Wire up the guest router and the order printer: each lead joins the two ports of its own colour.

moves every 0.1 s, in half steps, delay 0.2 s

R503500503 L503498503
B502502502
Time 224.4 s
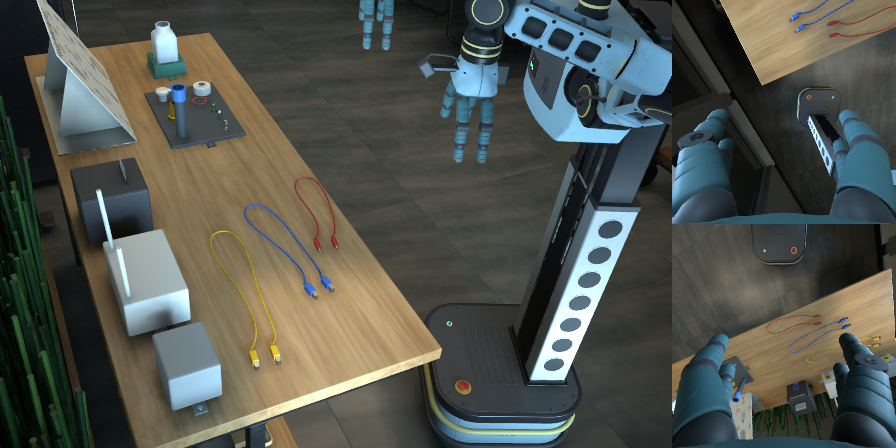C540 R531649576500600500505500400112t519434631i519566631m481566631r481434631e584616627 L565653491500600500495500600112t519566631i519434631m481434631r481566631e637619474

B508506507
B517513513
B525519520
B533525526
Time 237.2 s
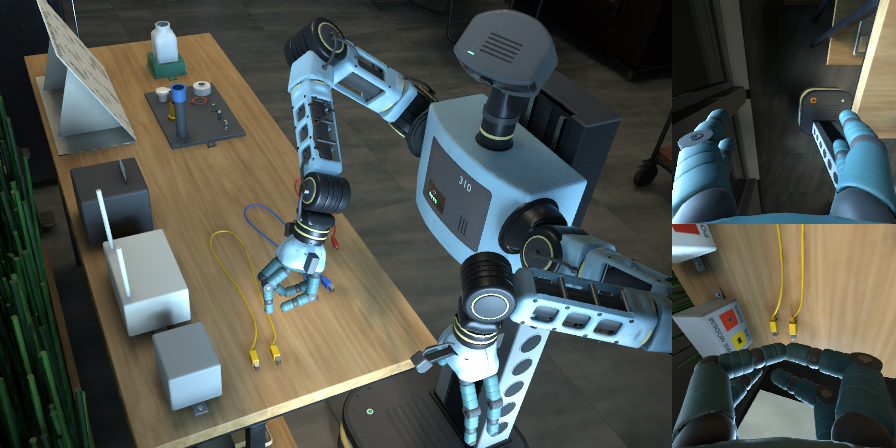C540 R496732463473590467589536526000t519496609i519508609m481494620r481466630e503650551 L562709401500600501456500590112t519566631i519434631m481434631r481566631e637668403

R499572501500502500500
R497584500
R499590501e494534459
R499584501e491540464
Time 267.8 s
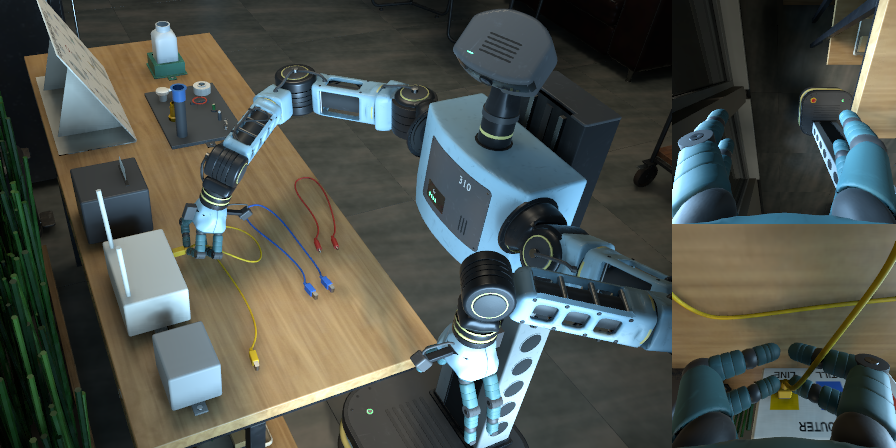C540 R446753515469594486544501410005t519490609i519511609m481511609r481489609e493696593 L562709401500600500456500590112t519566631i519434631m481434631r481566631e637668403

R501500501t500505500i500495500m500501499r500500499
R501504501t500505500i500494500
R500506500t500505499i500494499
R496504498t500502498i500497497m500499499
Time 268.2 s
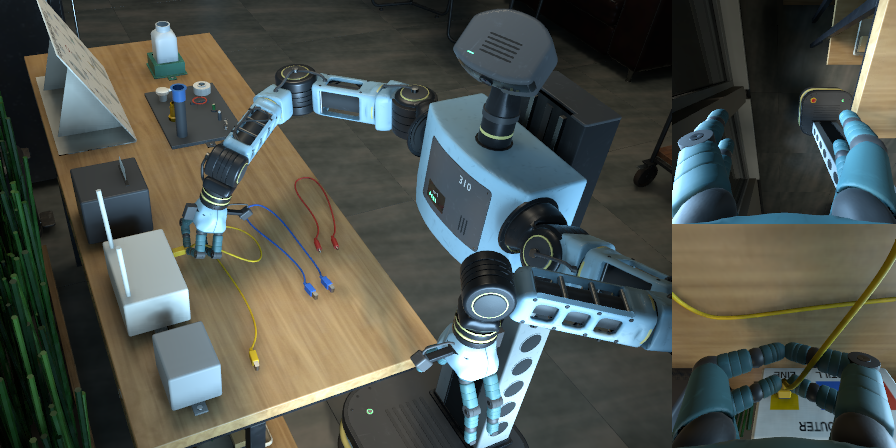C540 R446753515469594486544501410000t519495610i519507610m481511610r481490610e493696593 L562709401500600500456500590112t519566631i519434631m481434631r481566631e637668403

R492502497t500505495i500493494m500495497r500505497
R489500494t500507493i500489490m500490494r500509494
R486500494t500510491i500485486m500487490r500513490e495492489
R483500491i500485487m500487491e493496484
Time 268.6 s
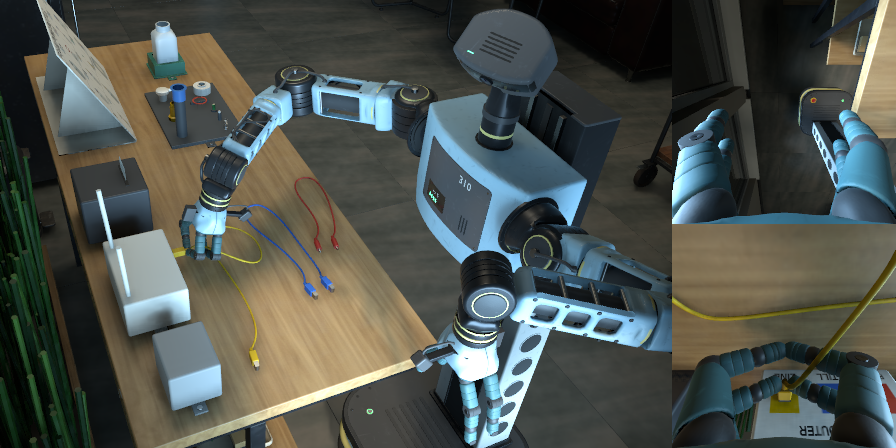C540 R446754515469594486544501410000t519495611i519507611m481511609r481491609e493697593 L562709401500600500456500590112t519566631i519434631m481434631r481566631e637668403

R482500492i500485487e493496484
Rr500512491
hold
hold
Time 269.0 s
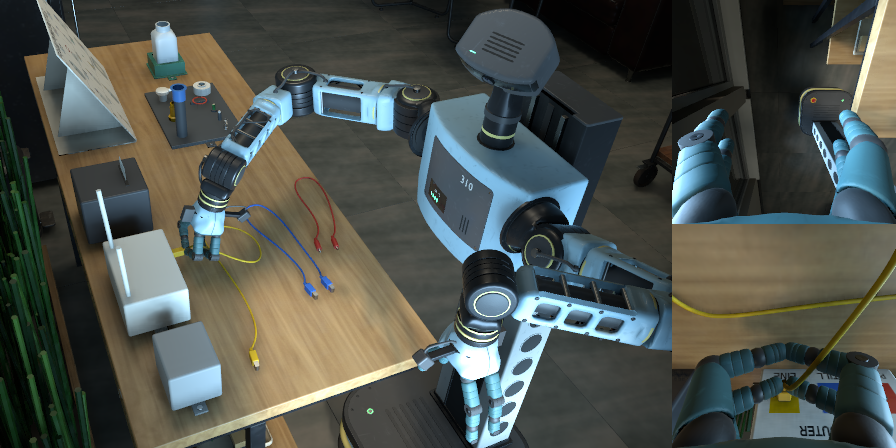C540 R445754515469594486544501410000t519496609i519506610m481509607r481492608e493696592 L562709401500600500456500590112t519566631i519434631m481434631r481566631e637667403

R486500494
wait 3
R492502497
R496504498
R497504500
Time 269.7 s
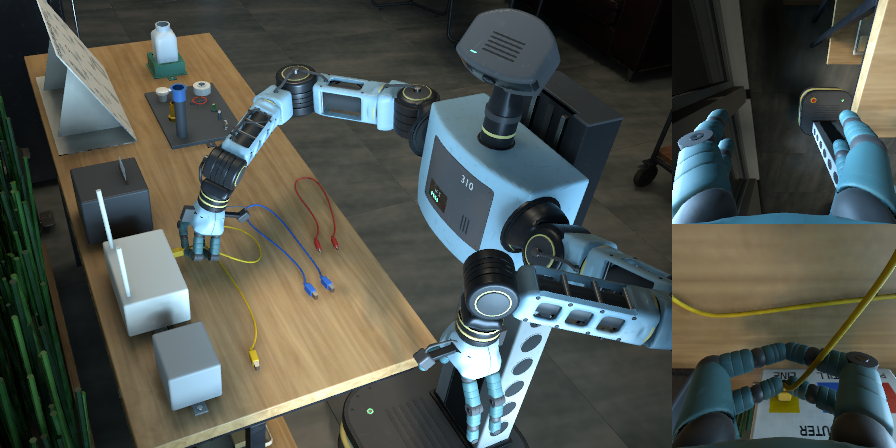C540 R445754515468594486544501410000t519496609i519506610m481509607r481492608e493696592 L562709401500600500456500590112t519566631i519434631m481434631r481566631e637667403

hold
R493502498
R490502495
R487502495
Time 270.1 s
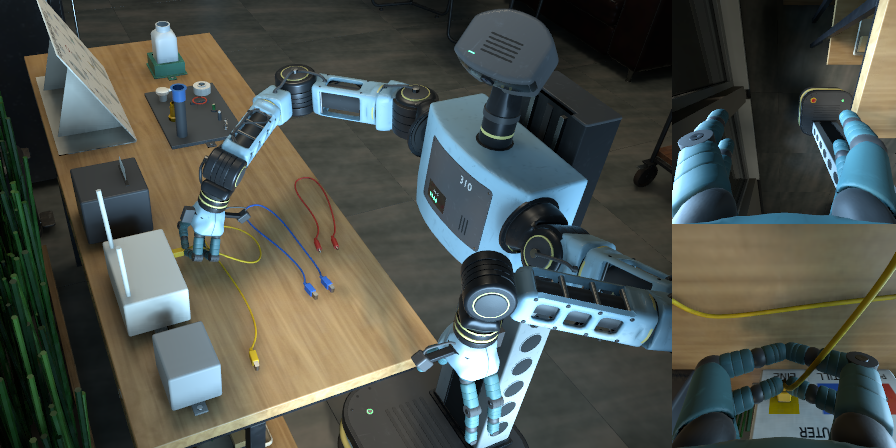C540 R445755515468594485544501410000t519496609i519506610m481508607r481492607e493696592 L562709401500600500456500590112t519566631i519434631m481434631r481566631e637667403

R486502494
hold
R486500494
hold
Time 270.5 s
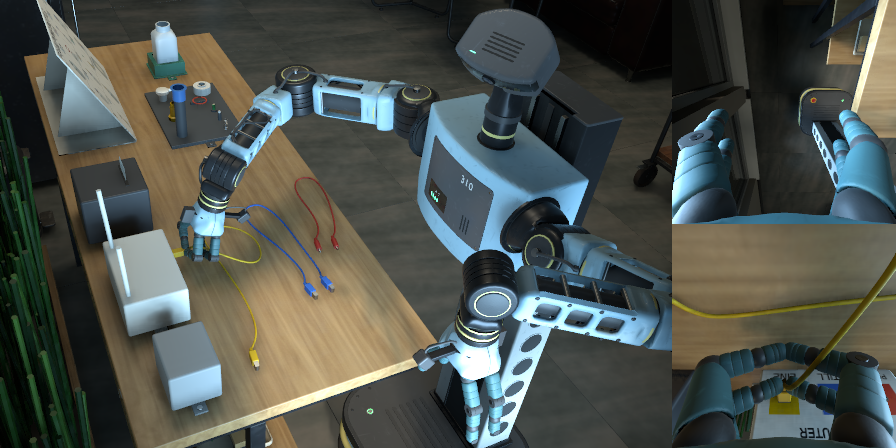C540 R445755515469594486544501410000t519496609i519506610m481508607r481492607e493696592 L562709401500600500456500590112t519566631i519434631m481434631r481566631e637667403

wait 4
R483502494
hold
R482502492
R479502492
hold
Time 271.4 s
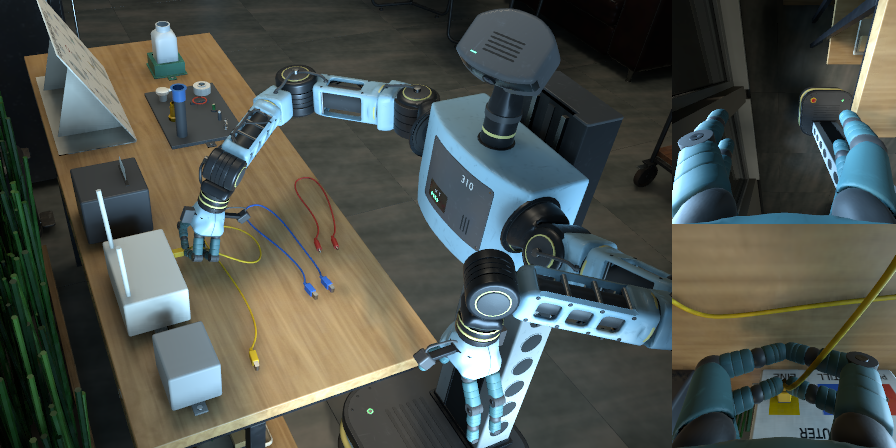C540 R445755515468594485544501410000t519496609i519506610m481508607r481492607e493696591 L562709401500600500456500590112t519566631i519434631m481434631r481566631e637667403

hold
R486502494r500512492
hold
hold
Rm500489492
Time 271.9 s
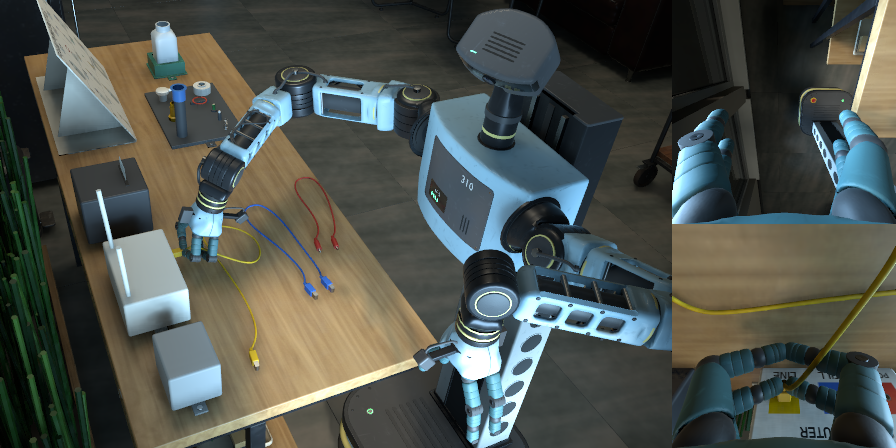C540 R444755514468594485544501410000t519496609i519506610m481508607r481492607e492696591 L562709401500600500456500590112t519566631i519434631m481434631r481566631e637667403

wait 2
R493500498t500507494i500488490m500491494r500510494
R500500503t500496498i500499495m500500498r500500498
R501500501t500486499i500512498m500511501r500489501
R501496501t500483500i500517499m500515502r500485502
R501472501t500485501i500516501m500516502r500484502
R507448499500498500500m500509502r500490502
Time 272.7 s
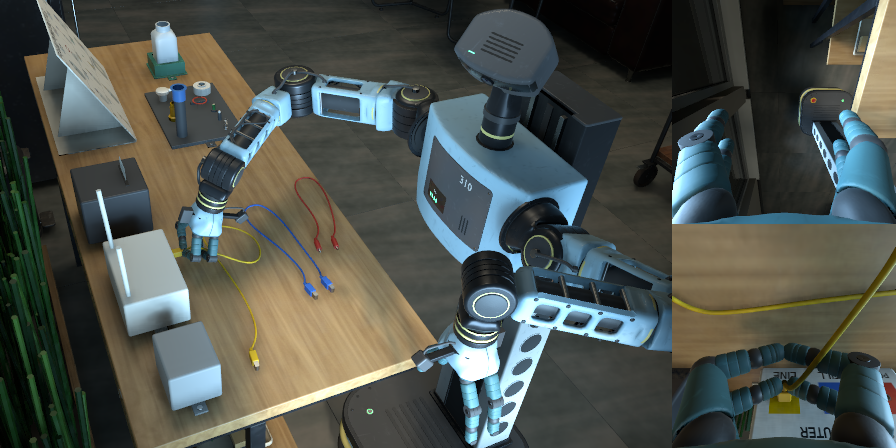C540 R444755514468594485544501410000t519492608i519508608m481510607r481490607e493696592 L562709401500600500456500590112t519566631i519434631m481434631r481566631e637667403

R519426485503488503500r500496500
R528422468505476506500m500500501
R540438452507466507500m500499500
R546460441508458509500
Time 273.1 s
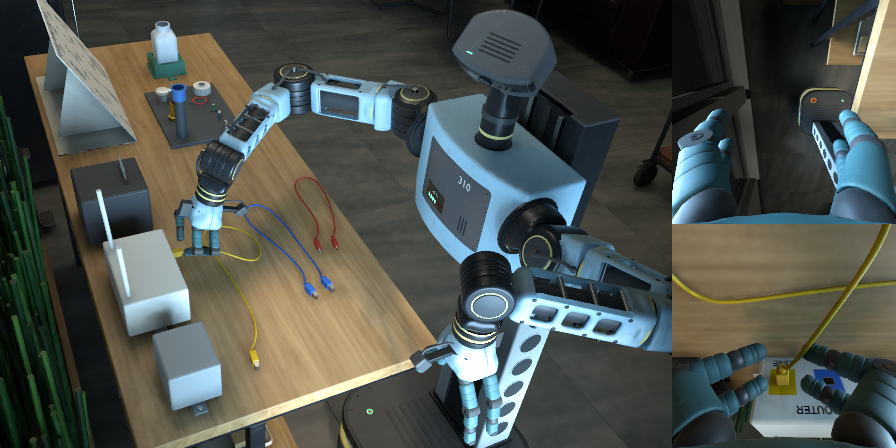C540 R444748513469594485545501411030t519477609i519523609m481524609r481476609e492694592 L561709401500600500456500590112t519566631i519434631m481434631r481566631e637668403

R550476436510454510500e487486463
R549484438510456510500r500500501e488488464
R537490457507468507500e492490474
R522494477
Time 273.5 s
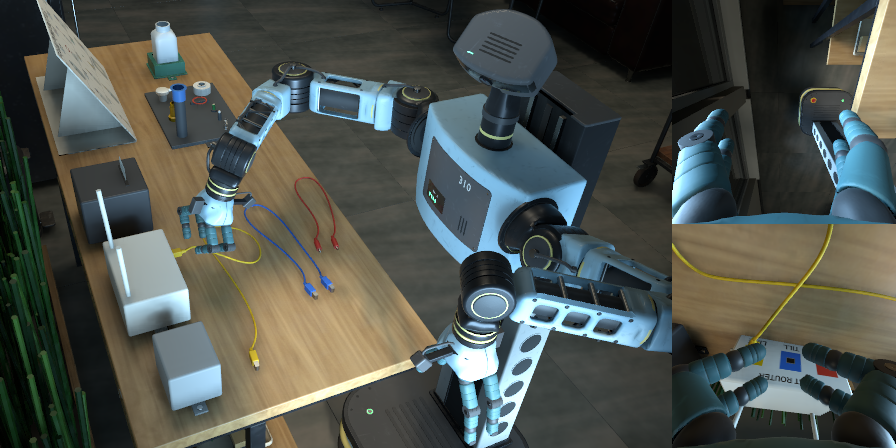C540 R451740504468593483563508423031t519477609i519523609m481523609r481476609e491692587 L562709401500600500456500590112t519566631i519434631m481434631r481566631e637668403

hold
hold
hold
hold
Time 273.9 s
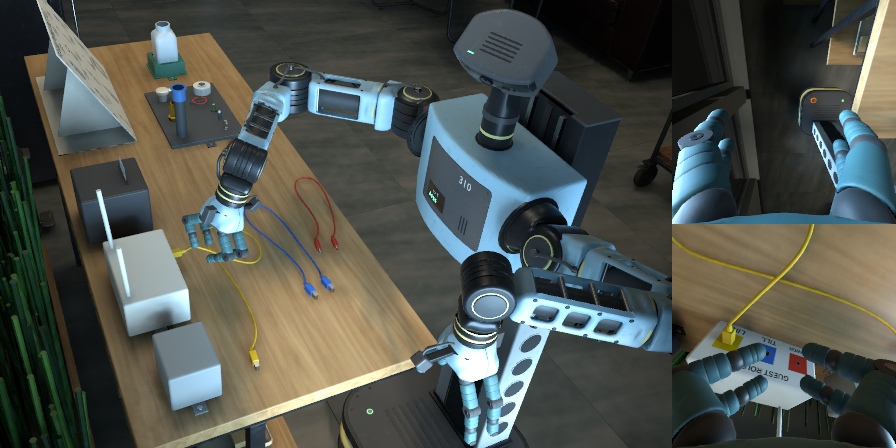C540 R456739499467592481573512433031t519477609i519524609m481523609r481476609e490690584 L562709401500600500456500590112t519566631i519434631m481434631r481566631e637667403

R518496481503484503500t500505500i500495500m500495500r500505500
R532492459504468507500
R546490441507458510500t500505500i500495500m500495500r500505500
R552488435508454512500t500505500i500495500m500495500r500505500
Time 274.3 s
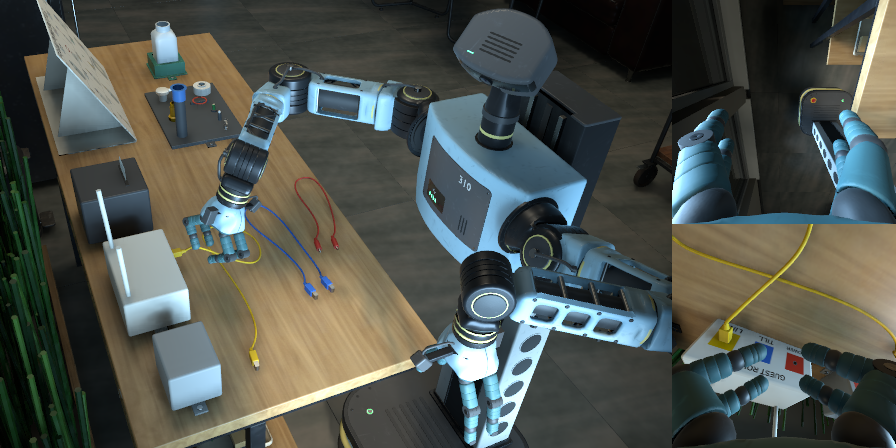C540 R457739497467592480576513436027t519479609i519522609m481522609r481478609e490690584 L562709401500600500456500590112t519566631i519434631m481434631r481566631e637668403

R553488434510452510500t500505500i500495500m500495500r500505500
R553488434510452510500t500505500i500495500m500495500r500505500
R552488435510452510500t500505500i500495500m500495500r500505500
R552488435508452512500t500505500i500495500m500495500r500505500e497488448
